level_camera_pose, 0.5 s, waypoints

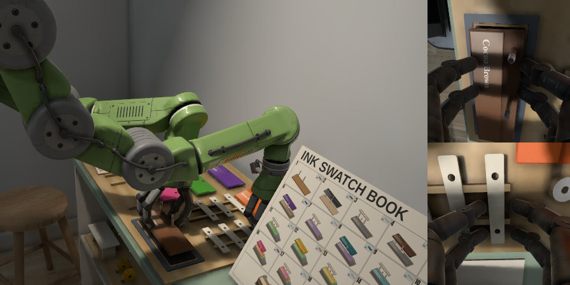R 158 604 967, 0 100 0, 88 0 48, 25, tips 18 -21 146, 18 21 146, -18 21 146, -18 -21 146. L -87 587 962, -18 98 -7, 86 20 47, 45, tips 18 30 145, 18 -31 146, -18 -31 146, -18 30 146. Base. Camera 1368, 2 38 93, 100 -5 0
R540651492500600500588500548025t500500500i500500500m500500500r500500500 L478647490482598493586520547045t500500500i500500500m500500500r500500500 B500500500

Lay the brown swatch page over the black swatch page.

R540651492500600500588500548017t500505500i500496500m500496500r500505500 L478648491482598493586519547030t500500501i500505499m500505499r500497500
